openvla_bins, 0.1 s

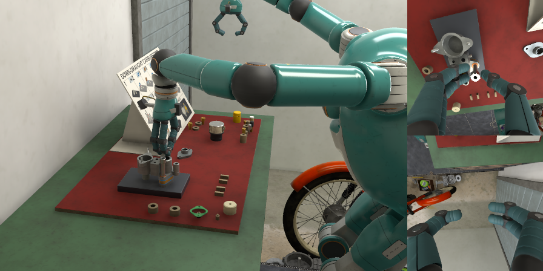R 106 -407 1779, -3 92 39, -98 -10 16, 42, tips 0 -30 129, 12 29 130, -12 29 130. L -100 33 1191, -2 92 39, 42 -35 84, 20, tips 0 19 145, 12 -18 147, -12 -18 147. Base. Camera 610, 2 -92 -39

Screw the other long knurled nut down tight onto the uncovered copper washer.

128 128 128 128 128 128 85 128 128 128 128 128 128 128 128 128 127 128 127 129 88 111 40 128 128 128 128 128 128 128 127 128 128 128 128
